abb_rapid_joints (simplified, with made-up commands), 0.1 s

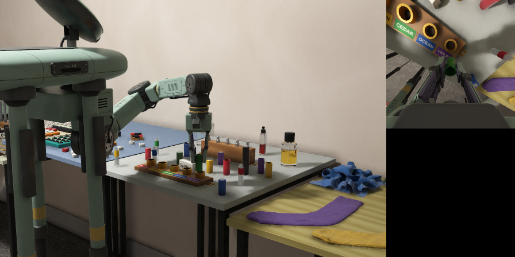R joints -19 104 66 126 64 99 39, 459 -258 98, 0 -1 -100, 49 -87 1, 22. Torso joints 618. Base. Camera -848 -1198 512, 79 58 -19, 59 -80 0
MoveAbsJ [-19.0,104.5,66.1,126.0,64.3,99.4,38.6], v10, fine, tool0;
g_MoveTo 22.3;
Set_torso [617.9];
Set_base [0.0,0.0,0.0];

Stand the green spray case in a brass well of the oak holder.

MoveAbsJ [-28.3,104.9,63.6,128.5,61.5,100.0,48.0], v400, fine, tool0;
g_MoveTo 1.1;
Set_base [-0.2,0.0,0.0];
